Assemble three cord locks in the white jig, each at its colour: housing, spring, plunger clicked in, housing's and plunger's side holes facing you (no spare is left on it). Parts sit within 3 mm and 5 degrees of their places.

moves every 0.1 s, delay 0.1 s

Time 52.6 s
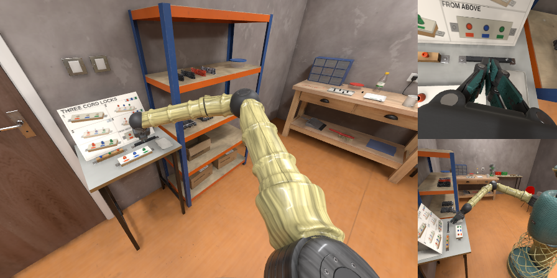C535 R400630443469575558588500547005e533557394

R502506483e503505501
R501505492e501504501
R500502497
hold
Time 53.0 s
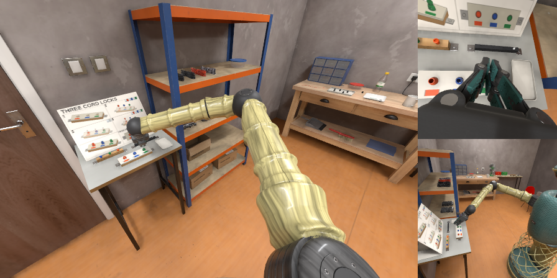C535 R402632435469576558588500547005e534558394

hold
R500500500
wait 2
R500504500
R499507501
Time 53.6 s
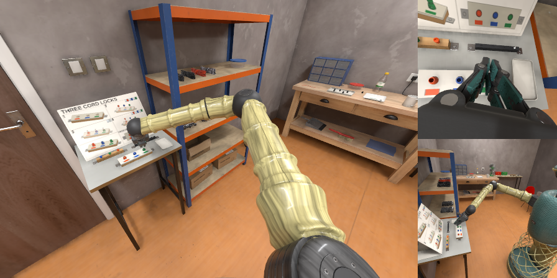C535 R402633435469576558588500547005e535558394

R499506501
R500503501
hold
R500500500
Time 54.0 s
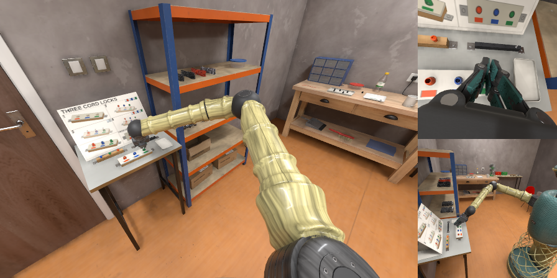C535 R401635436469576558588500547005e534559394

hold
hold
hold
R500500499500500500510
R500500499500500500508
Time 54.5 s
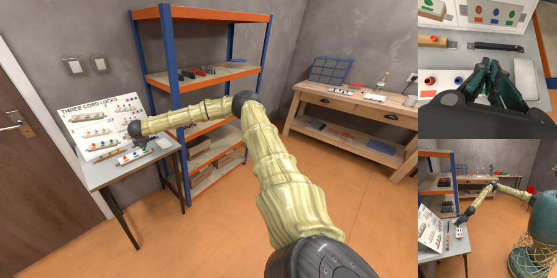C535 R401635436469576558588500547005e534559394

hold
hold
hold
hold
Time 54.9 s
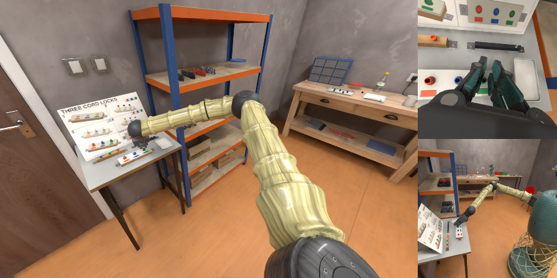C535 R401635435469576557588500547014e534559394

R500497500
R498494500
R488491499
R476489498500499500508
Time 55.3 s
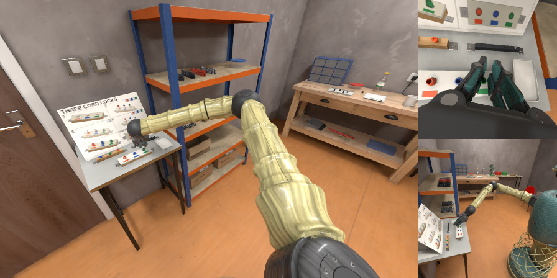C535 R401634436469576557588500547014e534559394

R461491497
R451495497e453501494
R446499497e449508493
R448503497e450509491
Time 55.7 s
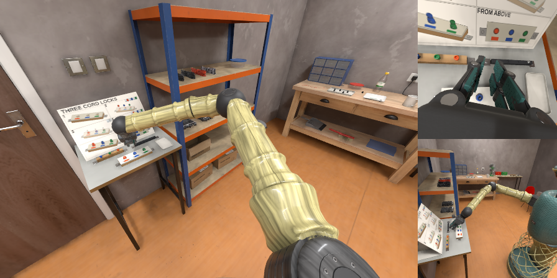C535 R383630435469576557588500548022e519557393

R456505497e457509491
R466508497
R479507498
R491507498500499500500
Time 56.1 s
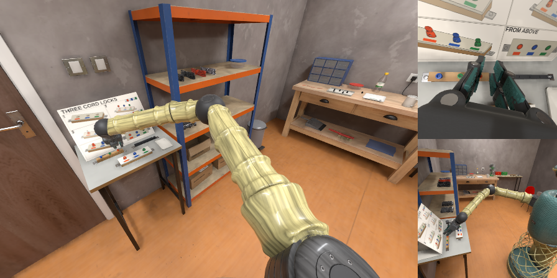C535 R365633434469576557588500547022e500562389

hold
R500501500
hold
hold
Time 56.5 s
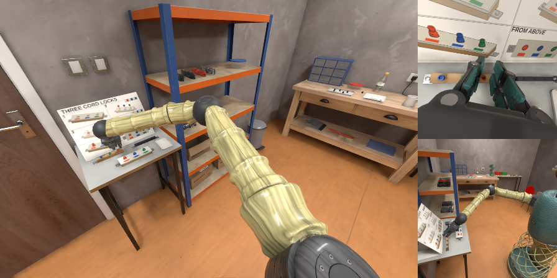C535 R364635434469576557588500548022e497563388

R501500500
hold
hold
R500499500
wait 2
R499504500
